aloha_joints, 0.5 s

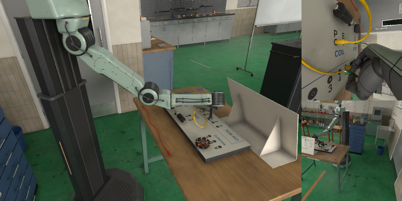R joints -20 43 48 56 -99 -154, 609 404 66, 19 68 -70, -96 28 0, 0, tips 22 42 129, 25 65 131, 8 54 75, -14 52 66. Torso joints 680. Base. Camera 758 -650 700, -40 78 -48, 90 43 -5
[-0.357, 0.753, 0.832, 0.969, -1.727, -2.690, 0.00, 0.022, 0.042, 0.129, 0.025, 0.065, 0.131, 0.008, 0.054, 0.075, -0.014, 0.052, 0.066, 0.680, 0.000, 0.000, 0.000]

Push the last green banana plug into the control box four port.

[-0.370, 0.782, 0.756, 0.964, -1.689, -2.721, 0.00, 0.024, 0.052, 0.124, 0.027, 0.056, 0.126, 0.008, 0.054, 0.076, -0.014, 0.052, 0.067, 0.680, 0.000, 0.000, 0.000]
